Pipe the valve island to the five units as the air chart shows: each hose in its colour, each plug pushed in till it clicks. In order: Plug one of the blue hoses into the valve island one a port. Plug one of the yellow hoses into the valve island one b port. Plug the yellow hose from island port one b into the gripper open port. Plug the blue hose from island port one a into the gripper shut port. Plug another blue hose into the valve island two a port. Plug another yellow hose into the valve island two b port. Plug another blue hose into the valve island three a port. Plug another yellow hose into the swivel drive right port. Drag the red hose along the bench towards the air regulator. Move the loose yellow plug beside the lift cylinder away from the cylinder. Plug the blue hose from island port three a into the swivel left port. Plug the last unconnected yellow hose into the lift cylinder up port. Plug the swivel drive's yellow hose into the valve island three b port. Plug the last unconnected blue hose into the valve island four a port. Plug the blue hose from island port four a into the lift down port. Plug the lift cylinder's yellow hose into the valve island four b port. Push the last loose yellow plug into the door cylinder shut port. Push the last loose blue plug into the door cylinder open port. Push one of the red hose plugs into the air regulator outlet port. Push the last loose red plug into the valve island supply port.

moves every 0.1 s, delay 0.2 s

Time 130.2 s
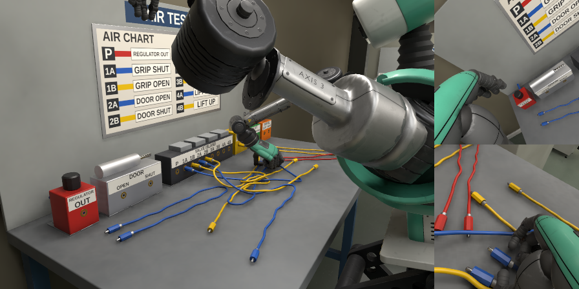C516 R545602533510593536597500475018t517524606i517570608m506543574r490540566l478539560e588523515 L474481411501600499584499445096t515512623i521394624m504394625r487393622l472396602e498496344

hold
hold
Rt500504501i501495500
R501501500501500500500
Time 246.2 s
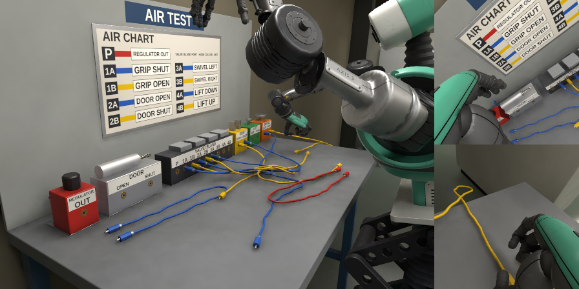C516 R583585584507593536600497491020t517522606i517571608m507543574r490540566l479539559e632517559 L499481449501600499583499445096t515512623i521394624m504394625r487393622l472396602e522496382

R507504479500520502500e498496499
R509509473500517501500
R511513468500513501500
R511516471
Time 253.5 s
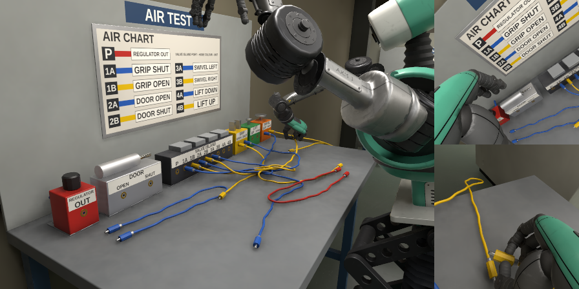C516 R577587579495590543599501510002t518534606i519557608m507545562r490542556l478542551e630514558 L499481450501600499583499445096t515512623i521394624m504394625r487393622l472396602e522497383

R484499508500481501500
R483499509500481500500
R483499509500481500500
R484499509500480501500
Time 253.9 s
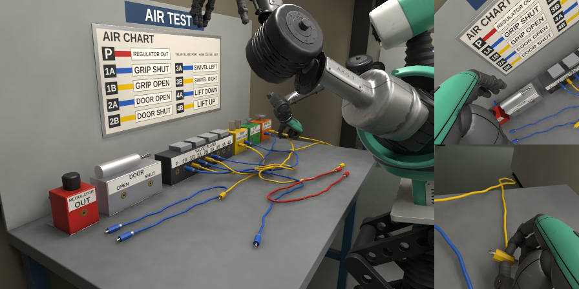C516 R570587582483591539593501537002t519534606i519557608m507545562r490542556l478542551e630513558 L499481449501600499583499445096t515512623i521394624m504394625r487393622l472396602e522496382

R484498509500480501500e510503503
R484499509500481500500e511508504
R483500509500481500500
R481501511500481501500e508508503
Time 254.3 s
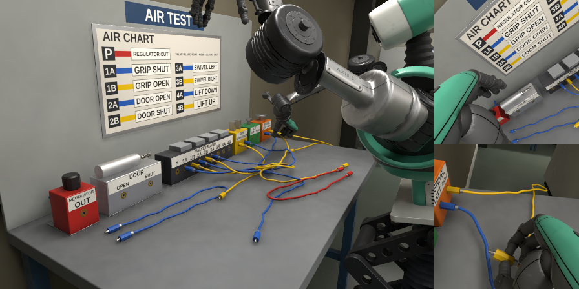C516 R562587586473591532579502562002t519535606i519557608m507545562r490542556l478542551e632513559 L499481449501600499583499445096t515512623i521394624m504394625r487393622l472396602e522496382

R476508515500484501500e499512502
R473514517500489501500
R475516516500494501500
R482513512
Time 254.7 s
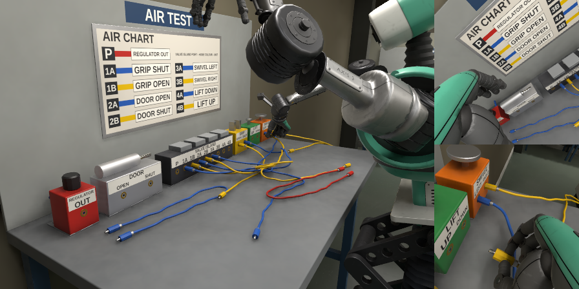C516 R553589591466591524562502579001t519535606i519557608m507545562r490542556l478542551e634517560 L499481449501600499583499445096t515512623i521394624m504394625r487393622l472396602e522496382

R491507506
hold
R500499500
hold
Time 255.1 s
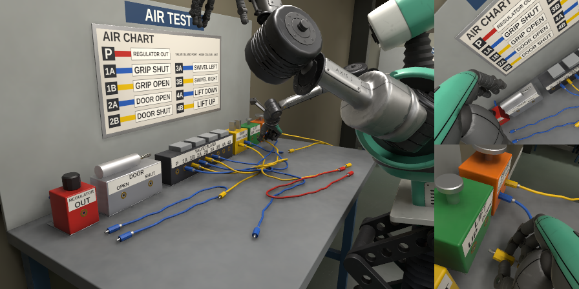C516 R547594595465591523559502581001t519535606i519557608m507545562r490542556l478542551e628520559 L499481450501600499583499445096t515512623i521394624m504394625r487393622l472396602e522497383

R500501501500499499500
R498501502500497496500
R496501504499495494500t500522485i505478482r500501500
R496501504498494493500
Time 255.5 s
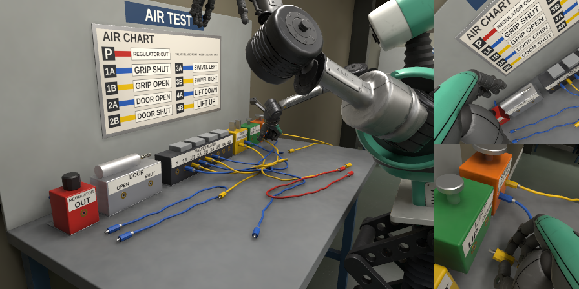C516 R547594595465591523559502581001t519535606i519557608m507545562r490542556l478542551e628520559 L499481449501600499583499445096t515512623i521394624m504394625r487393622l472396602e522497383

R497501504499494494500
hold
hold
hold
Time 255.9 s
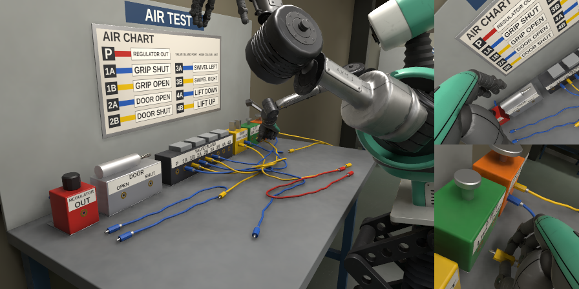C516 R545594596472594519552498585001t518535606i519557608m507545562r490543556l478542551e625520558 L499481449501600499583499445096t515512623i521394624m504394625r487393622l472396602e522497383

R497501504
R493503507
R493503506
R495500503
R496498502
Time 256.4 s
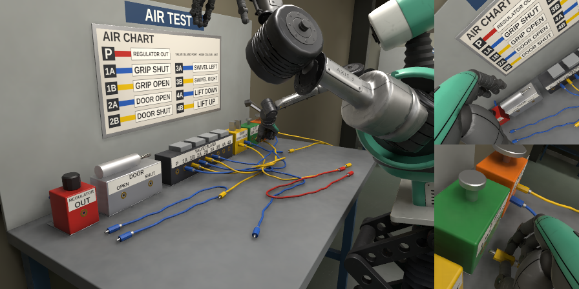C516 R545595597472594519552498585001t518535606i519557608m507545562r490543556l478542551e623521557 L499481449501600499583499445096t515512623i521394624m504394625r487393622l472396602e522497382

R497498502
R498499501
hold
hold
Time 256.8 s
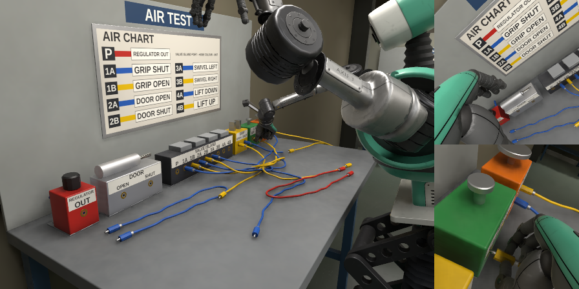C516 R543595599472594519552498585001t518535606i519557607m507545562r490543556l478542551e622521557 L499481449501600499583499445096t515512623i521394624m504394625r487393622l472396602e522497383

R497498501
R495497501
R493498502
R492498503
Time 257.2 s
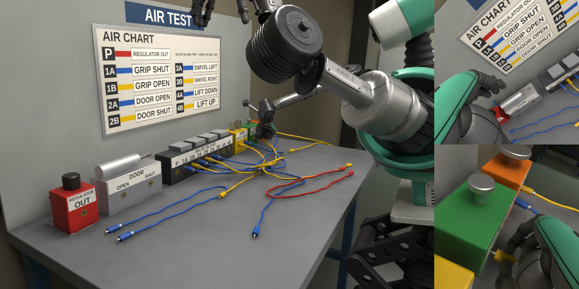C516 R542595599472594519552498585001t517535606i519557607m507545562r490543556l478542551e622521557 L499481449501600499583499445096t515512623i521394624m504394625r487393622l472396602e522497383

R491498504
R490498505
R490499504t505521486i505477483
hold
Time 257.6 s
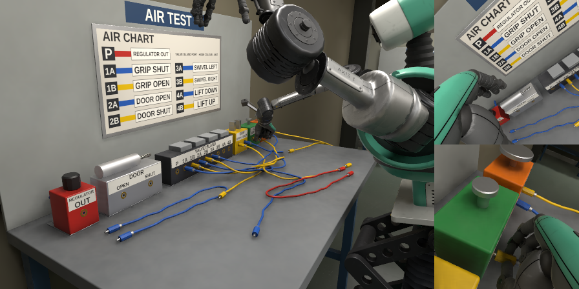C516 R542595600473594519553498585001t515535605i519557607m507545562r490543556l478542551e620522556 L500481449501600499583499445096t515512623i521394624m504394625r487393622l472396602e522497383

hold
R496499502t505517490i504482489
R500500501t501506497i501493497
R500500501t499500500i500499500
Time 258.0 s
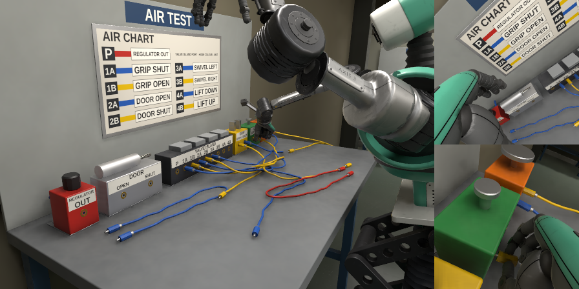C516 R541594600472594519553498585001t514536605i519557607m507545562r490543556l478542551e619522556 L500481449501600500583499445096t515512623i521394624m504394625r487393622l472396602e522497383

R500500500t499499500i500501500
R502500498t500498500
R505501496t500497499i500501499
R507500494t500494500i499505499m500499502r500499501l500499501
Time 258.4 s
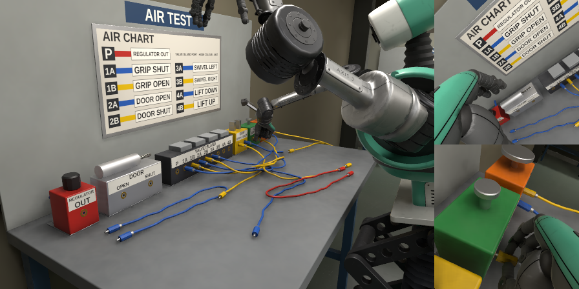C516 R541594600472594519552498585003t514534606i518559609m507545562r490543556l478542551e621521556 L499481449501600499583499445096t515512623i521394624m504394625r487393622l472396602e522497382

R507499492t501492501i499508499m500499505r500498504
R507498493t503492502m500499506r500499503l500499504
R506499494t503498500i500503500m500500506r500499507l501497505
R503499496t502502499m499500506l501498506
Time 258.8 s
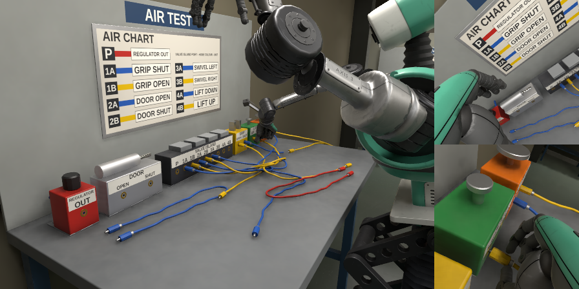C516 R543594598472594519552498586009t514529606i518562608m507545564r490542557l478541551e623521557 L499481450501600499583499445096t515512623i521394624m504394625r487393622l472396602e522497383

Rt501503499m499500505
Rr500500502l500501503
Rr500500502l500500502
Rt500502500i500497500m500500501
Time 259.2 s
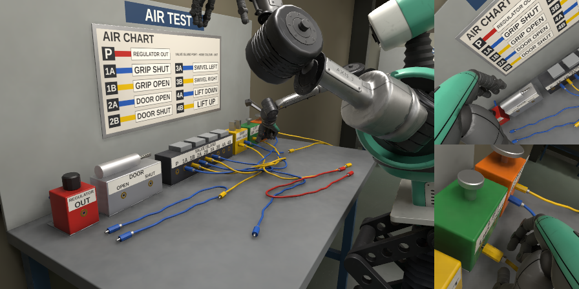C516 R545594596472594519552498585014t517526606i518567607m506544572r490541564l479539558e625520558 L499481450501600499583499445096t515512623i521394624m504394625r487393622l472396602e522497383

Rt500504500i500495500
hold
R500500500500500501500t500503500i500495500
Rt500502500i500495500
Rt500502500i501495500
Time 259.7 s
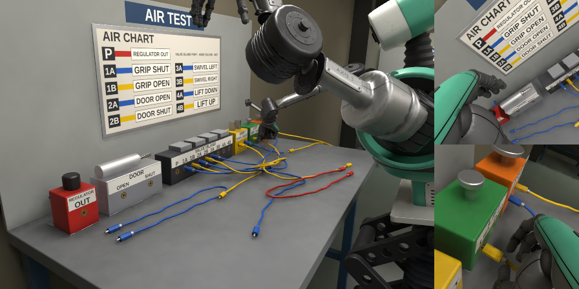C516 R545594596472594519552498585009t517530606i518564608m506544574r490541566l479539560e625520558 L499481450501600499583499445096t515512623i521394624m504394625r487393622l472396602e522497383

R501500500501500501500t500502500i501495500
Rt500503500i501495500
Rt500503500i500495500
R500499500t500503500i500495500
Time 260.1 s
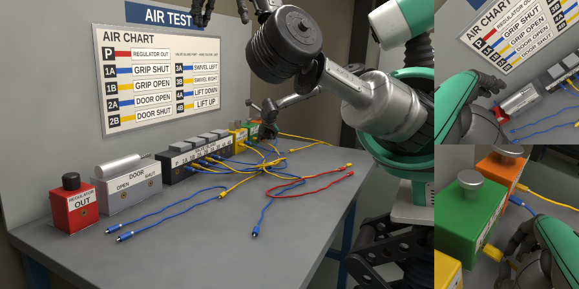C516 R545594596471594520552498586003t517533606i519558608m506544574r490541566l479539560e625520558 L499481450501600499583499445096t515512623i521394624m504394625r487393622l472396602e522497383

R500499500500500501500t501500500i500499499
R499500500t501509495i502490494m500500499r500500499l500501499
R498500501t503518489i504482487m500500497r500500497l501500497
R497500502t504524484i506478482l501501497
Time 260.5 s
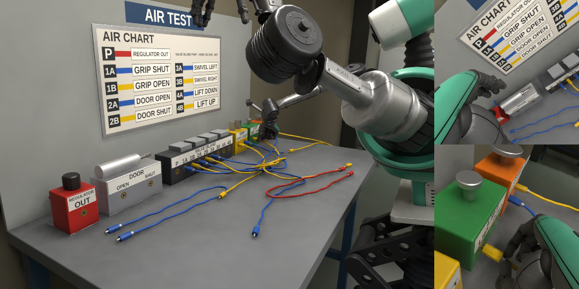C516 R545594596470593520552498585000t517535607i519555609m506544574r490541566l479539560e626520558 L499481449501600499583499445096t515512623i521394624m504394625r487393622l472396602e522497383

R495499503m500500497r500500497
R493498504i505478483m500500497r500500497l501500497
R491498505m500500497l500500498
Rt504524484m500500497r500500497l500500498
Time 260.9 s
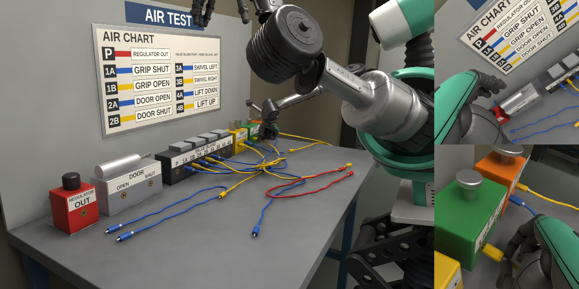C516 R545595596470593520552499585000t517536606i519553607m506544571r490541563l479540557e625521558 L500481449501600499583499445096t515512623i521394624m504394625r487393622l472396602e522497383

Rm500500497r500500497l500500498
hold
Ri506477482m500500497r500501497l500501498
hold
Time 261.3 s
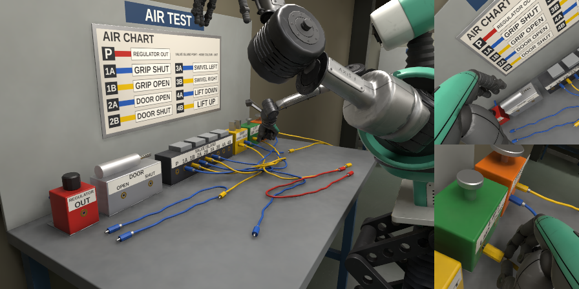C516 R545595596470593520552499585000t516537606i519553608m506544567r490540560l479540554e624521558 L500481449501600500583499445096t515512623i521394624m504394625r487393622l472396602e522497383

hold
R495497504t505524483m500501498r499501499l500501499
R497497503
R494498504
